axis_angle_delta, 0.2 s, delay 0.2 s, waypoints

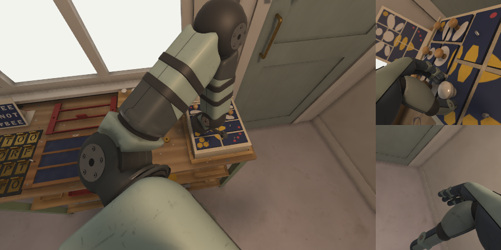R 430 -358 358, 0 0 -100, 100 0 0, 81, tips 13 -10 103, 18 89 104, 3 90 105, -11 90 102. L 409 261 105, -1 0 -100, -84 -55 1, 41, tips 13 -12 105, 20 -66 105, 6 -66 106, -8 -34 55. Base. Head 47 58. Camera 101 49 716, 36 38 -85, 73 -69 0

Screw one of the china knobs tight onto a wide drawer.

right position: 0.0 0.0 0.0; rotation: -0.09 -0.95 0.29 0.1
left position: 0.1 0.1 0.0; rotation: 0.01 0.00 1.00 24.4; gripper: 4.1; thumb: 0.0 0.0 0.0; index: 0.0 0.0 0.0; middle: 0.0 0.0 0.0; ring: 0.0 0.0 0.0
base: 0.0 0.0 0.0
head: -0.1 0.0
